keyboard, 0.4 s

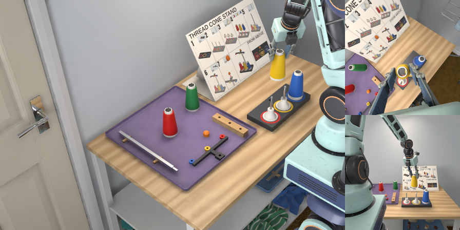R 322 1019 1511, -7 92 38, 98 0 17, 44. Base. Camera 1287, -4 65 76, 100 7 0

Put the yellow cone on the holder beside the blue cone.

> d27 f23 s7 e2 x6
